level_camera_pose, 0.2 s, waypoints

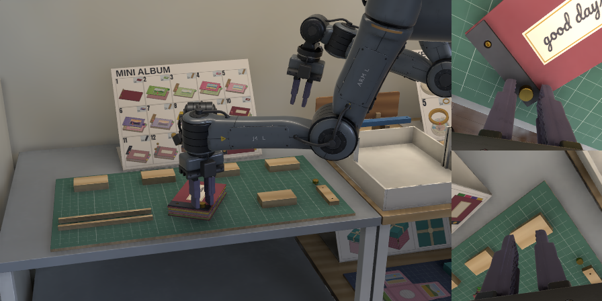R 203 511 1641, -17 99 4, 95 17 -24, 22. L -60 648 1291, 0 100 0, 88 0 47, 26. Base. Camera 702, 0 37 93, 100 1 0
R551628660483599504595517476022 L485662573500600500588500547026 B500500500

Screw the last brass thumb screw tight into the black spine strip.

L486660573500600500585500553026
